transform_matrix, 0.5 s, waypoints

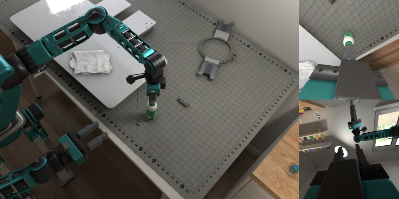R 474 214 300, 6 100 -2, -100 6 0, 40. L 444 502 167, 5 1 -100, 70 -72 3, 0. Camera 869 -33 1214, -34 42 -84, 70 71 7
right matrix: 0.001 -0.998 0.058 0.474 -0.016 0.058 0.998 0.214 -1.000 -0.002 -0.016 0.300; gripper: 0.040
left matrix: 0.716 0.697 0.048 0.444 0.698 -0.717 0.005 0.502 0.038 0.030 -0.999 0.167; gripper: 0.000

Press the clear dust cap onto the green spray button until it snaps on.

right matrix: -0.001 -0.998 0.057 0.477 -0.019 0.057 0.998 0.217 -1.000 0.000 -0.019 0.298
left matrix: 0.713 0.701 -0.005 0.445 0.701 -0.713 0.001 0.504 -0.003 -0.005 -1.000 0.193; gripper: 0.040
